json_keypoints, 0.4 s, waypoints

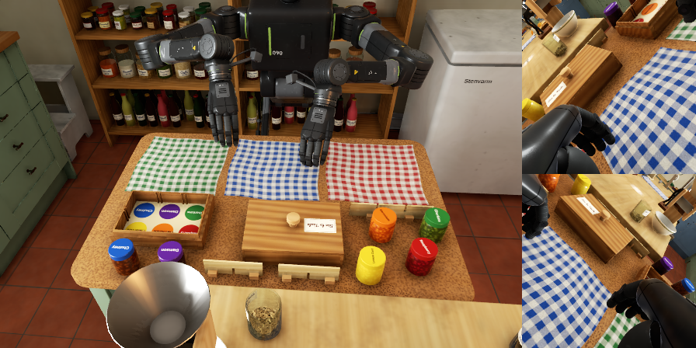R 585 -131 963, -1 0 -100, 97 24 -1, 83, tips 15 -2 125, 21 95 126, 4 96 125, -12 96 122, -28 98 105. L 613 84 914, 0 0 -100, -96 29 0, 45, tips 15 -17 124, 21 -77 125, 4 -77 125, -12 -78 122, -27 -80 109. Base. Camera 1469 63 1590, -75 -10 -66, -10 99 -3
{"right": {"points": [585.7, -131.2, 1083.4, 535.0, -143.2, 963.6, 635.0, -118.9, 963.1], "thumb": [15.2, -2.3, 124.6], "index": [20.9, 95.0, 125.6], "middle": [4.1, 96.4, 125.2], "ring": [-12.4, 96.3, 121.6], "little": [-28.2, 98.1, 105.5]}, "left": {"points": [613.0, 84.1, 1034.4, 581.6, 93.6, 914.5, 643.8, 75.0, 914.2], "thumb": [15.2, -17.0, 124.4], "index": [20.8, -76.8, 125.4], "middle": [3.8, -77.1, 125.3], "ring": [-12.3, -77.7, 121.6], "little": [-27.4, -79.6, 109.2]}, "base": [0.0, 0.0, 0.000]}

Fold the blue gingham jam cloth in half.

{"right": {"points": [604.4, -118.5, 1061.1, 561.8, -128.5, 941.2, 646.5, -108.1, 941.1], "thumb": [15.2, 5.3, 124.6], "index": [20.9, 87.1, 125.5], "middle": [4.1, 88.2, 125.2], "ring": [-12.4, 88.2, 121.6], "little": [-28.2, 104.6, 102.2]}, "left": {"points": [613.2, 81.5, 1029.8, 581.5, 91.2, 910.0, 644.2, 72.4, 909.7], "thumb": [15.3, -16.7, 124.4], "index": [20.8, -77.2, 125.3], "middle": [3.8, -77.2, 125.3], "ring": [-12.3, -77.8, 121.5], "little": [-27.4, -79.7, 109.3]}, "base": [0.2, 0.2, 0.000]}
